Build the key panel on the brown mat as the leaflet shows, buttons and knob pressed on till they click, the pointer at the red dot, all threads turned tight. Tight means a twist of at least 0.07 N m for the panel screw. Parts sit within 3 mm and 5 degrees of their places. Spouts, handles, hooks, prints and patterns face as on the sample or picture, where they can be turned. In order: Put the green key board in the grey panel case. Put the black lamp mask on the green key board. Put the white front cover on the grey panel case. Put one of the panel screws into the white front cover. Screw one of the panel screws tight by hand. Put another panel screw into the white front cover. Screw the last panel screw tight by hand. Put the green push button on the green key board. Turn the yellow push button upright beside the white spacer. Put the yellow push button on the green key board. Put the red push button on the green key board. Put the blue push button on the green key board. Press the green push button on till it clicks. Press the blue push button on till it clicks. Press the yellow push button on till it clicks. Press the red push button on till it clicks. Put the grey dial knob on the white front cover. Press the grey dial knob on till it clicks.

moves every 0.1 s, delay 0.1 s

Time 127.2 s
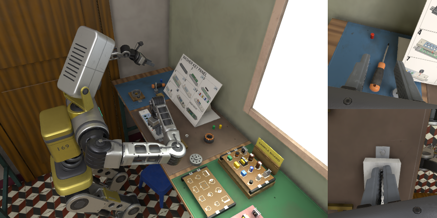C540 R494732465500600499424500435006e511689397 L482691589572559537545501411040e374669551

hold
R500499502500507500500
R500499502500514500500
R500499502501511500500
hold
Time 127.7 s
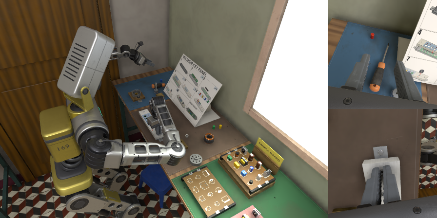C540 R494732465500600499415500447006e511689397 L482691589572559537545501411040e374669551

hold
R500499502501499500510
hold
hold
R500500500
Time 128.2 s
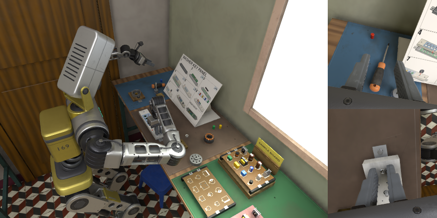C540 R494732466500600500414500450016e511689397 L482691589572559537545501411040e374669551

R500500500500499500500
R500500500500492500500
R500500500499482500500
R500500499499467500500
R500500500500454501500
R500500500500448501500
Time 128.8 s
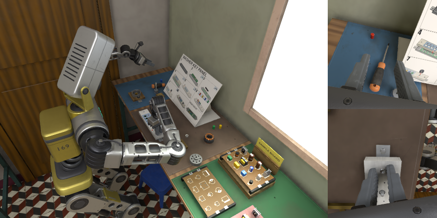C540 R494732466500600500430500429016e511688397 L482691589572559537545501411040e374669551

R500500500500447500500
R500500499500446500500
R500500500500446500500
R500500500500446501500
R500500500500446501500
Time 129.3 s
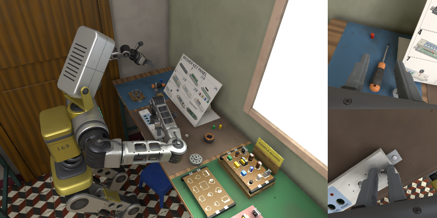C540 R494732466500600500519500402016e512684396 L482691589572559537545501411040e374669551

R501500500500447500500
R500500500500447500500
R500500500500446500500
R500500500500446500500
R500500500500446501500
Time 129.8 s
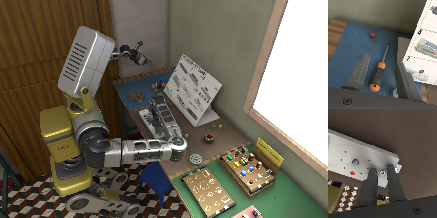C540 R494732466500600500592500461016e513681396 L482691589572559537545501411040e374669551

R500500500499446501500
R501500500500446500500
R500500500500448500500
R500500500500457500500
R500500500500469500500
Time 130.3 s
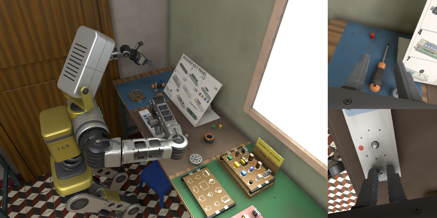C540 R494732466500600500584500554016e513678396 L482691589572559537545501411040e374669551

R500500500500483500500
hold
hold
hold
R500500500500508500484
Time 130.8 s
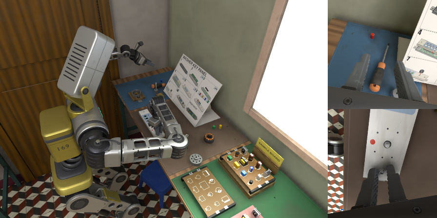C540 R494732466500600500564500576016e513678396 L482691589572559537545501411040e374669551

R500500500500519500500
R501500501500535500500
R501500501500548500500
R501500501501555500500
R500500501501556499500
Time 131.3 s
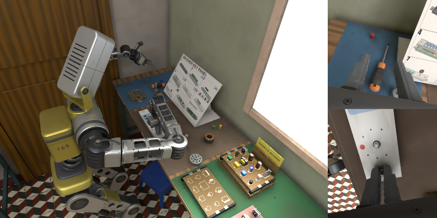C540 R494732466500600499592500540007e513679396 L482691589572559537545501411040e374669551

R500500501500556499500
R500500501500556499500
R500500501501556499500
R500500501501556499500
R500500501500557499500
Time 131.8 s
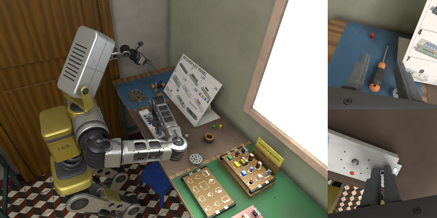C540 R494732466500600500582500443007e513682396 L482691589572559537545501411040e374669551

R500500501500557500500
R500500501501557500500
R499500501501557500500
R499500501500556500500
R499500501500554500500
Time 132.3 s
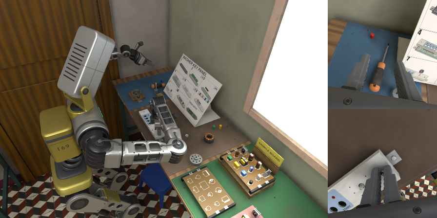C540 R494732466500600500494500400007e512685396 L482691589572559537545501411040e374669551

R499500501501546499500
R500500501501533499500
R500500501500518500500
hold
hold
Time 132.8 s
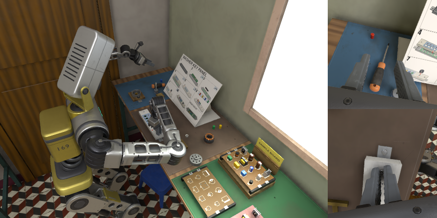C540 R494732466500600500432500427007e511688396 L482691589572559537545501411040e374669551

R500500501501508500500
R500500501501515500500
R500500501500511500500
R500500501500504500500
hold
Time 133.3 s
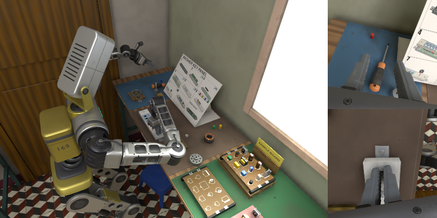C540 R494732466500600500422500438007e511689396 L482691589572559537545501411040e374669551

hold
R500500501500508500500
R500500501500514500500
R500500501500511500500
hold
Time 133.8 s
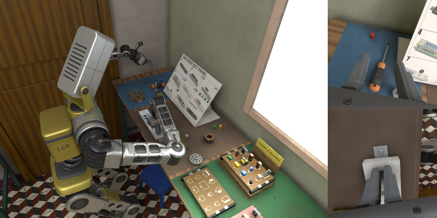C540 R494732466500600500416500446007e511689397 L482691589572559537545501411040e374669551

hold
R500500501501500500510
R500500501501500500509
hold
hold
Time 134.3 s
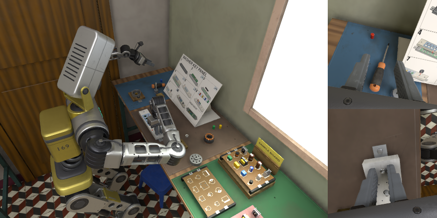C540 R494732466500600500414500449016e511689397 L482691589572559537545501411040e374669551

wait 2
R500497500
R501494500
R505488501501497499500
R512484502502493498500
R524481505503486495500
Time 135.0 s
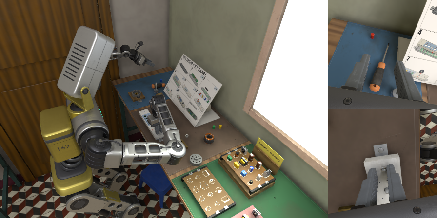C540 R495730466500600501414501448016e511688397 L482691589572559537545501411040e374669551

R535482507505479493500
R545485510507473491500
R551489511507470489505
R553492511506468488500
R554494511505467486505
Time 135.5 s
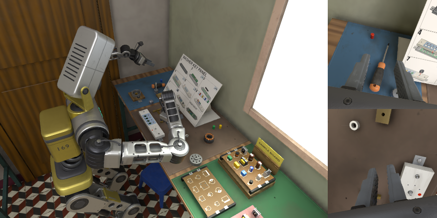C540 R514721470511599513442517420021e514681392 L482691589572559537545501411040e374669551

R554495511504468484500
R554497512503469483505
R554499512502469483500
R554500511502469482505
R553502511501470480500
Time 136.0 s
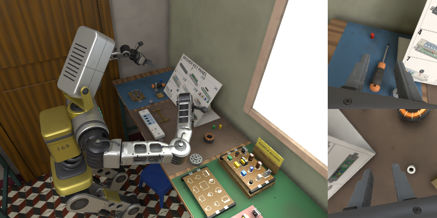C540 R543719476526592529501530405031e515678389 L482691589572559537545501411040e374669551

R553504511500471479503
R553506512499472478500
R552508512498473477500
R547509511498476478500
R540510510498480481500
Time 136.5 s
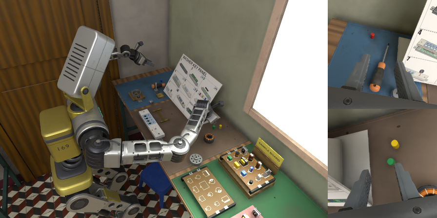C540 R571721481539580545558517420039e514679393 L482691589572559537545501411040e374669551

R528509507499486487500
R516507505499492492500
R507504503500496496500
hold
hold
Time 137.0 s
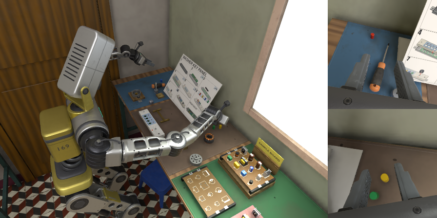C540 R585725484544572553576500436039e511681402 L482691589572559537545501411040e374669551

hold
R499504500500500500495
R499508501500500500487
R499513501
R499516502
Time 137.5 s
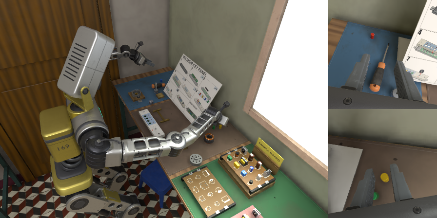C540 R585727484544572553577500436026e511682402 L482691589572559537545501411040e374669551

R499516501
R499512501
R500508500
R500505500
R500502500
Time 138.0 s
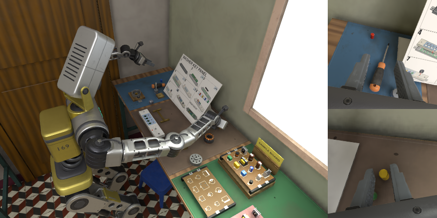C540 R584733485544572553577500436026e510685404 L482691589572559537545501411040e374669551

R500501500
hold
hold
R500500500500500500475
hold
hold
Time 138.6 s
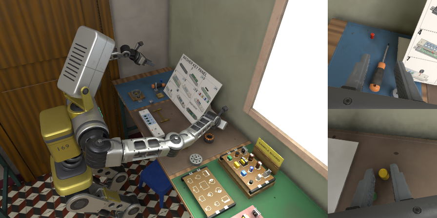C540 R584734485544572553577500436014e510685404 L482691589572559537545501411040e374669551

hold
hold
hold
hold
hold
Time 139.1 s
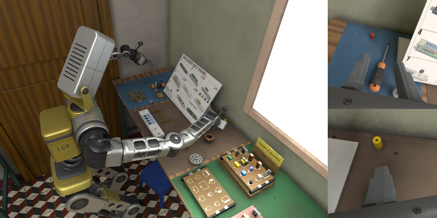C540 R584734485544572553577500436000e510685404 L482691589572559537545501411040e374669551

R500497500
R500494500
R497489499498500501500
R493485498497500502500
R487483498495500504500
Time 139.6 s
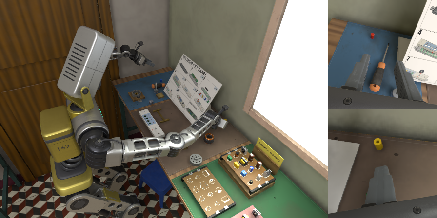C540 R584732484544573553577500436000e510684403 L482691589572559537545501411040e374669551

R482486497493500506539
R482491497493500506500
R486496497494500504500
R492499498
R498499500499500501500
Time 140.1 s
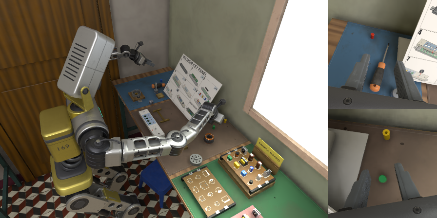C540 R576726483538581545577500436039e512679401 L482691589572559537545501411040e374669551

R500500500
hold
hold
R500504501500500500495
R500508502500500500486
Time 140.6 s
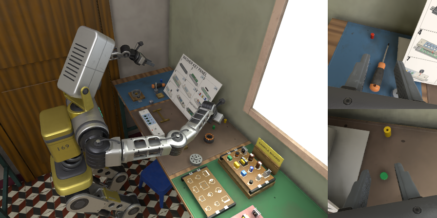C540 R575725483537582544577500436039e512679401 L482691589572559537545501411040e374669551

R499513502
R499516502
R500516501
R500512500
R500508500
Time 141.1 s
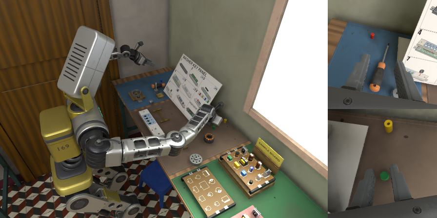C540 R575732484537582544577500436025e511682403 L482691589572559537545501411040e374669551

R500505500
R500503500
hold
hold
hold
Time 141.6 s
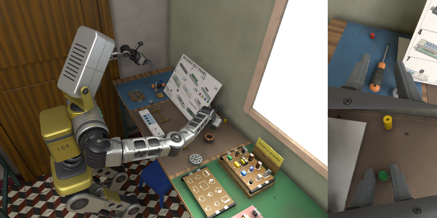C540 R575735484537582544577500436025e511683403 L482691589572559537545501411040e374669551

R500500500500500500497
hold
R500500500500500500497
hold
R500500500500500500497
hold
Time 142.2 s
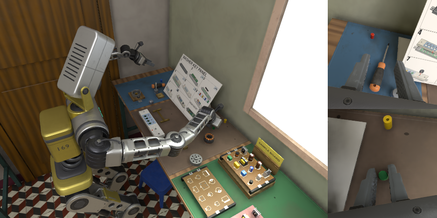C540 R575735484537582544577500436019e511683403 L482691589572559537545501411040e374669551

R500500500500500500497
hold
R500500500500500500497
hold
R500500500500500500497
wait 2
R500497500
R500493500
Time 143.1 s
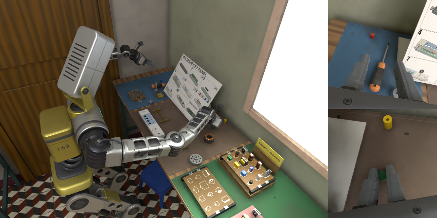C540 R575735484537582544577500436014e511683403 L482691589572559537545501411040e374669551

R499486500
R496479500
R490469500500499500500
R483463501500497501500
R474460501499496501500
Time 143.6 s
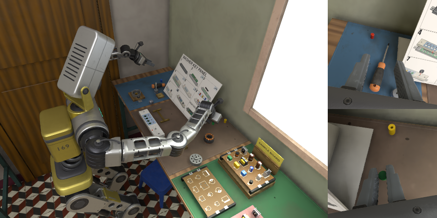C540 R572723484537582544577500437014e512679400 L482691589572559537545501411040e374669551

R465461502499495501500
R459464502499494500500
R455468502500494500500
R451474502500493501500
R449478503499492501500
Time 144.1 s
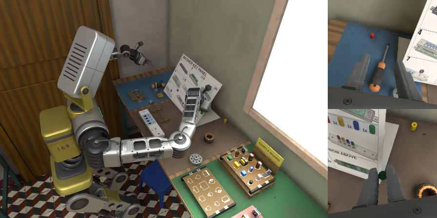C540 R552704485532582547583499444014e515671391 L482691589572559537545501411040e374669551

R447484503499492501500
R445489503500492501500
R444496502500492501500e500494499
R444501503500492501500
R444509503500492501500
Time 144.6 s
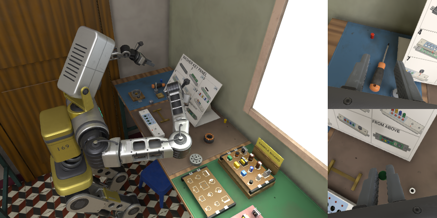C540 R524698487524583551590500457014e516667388 L482691589572559537545501411040e374669551

R446515503500492500500
R448521502500492500500
R451525502500493500500
R454531502500493500500
R459535502501494500500
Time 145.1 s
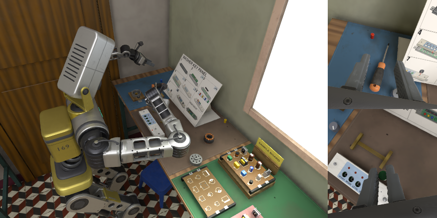C540 R496708488518582554595500470014e515671392 L482691589572559537545501411040e374669551

R466536502501495500500
R474533501500496500500
R484525501500497501500
R491516500
R497508500
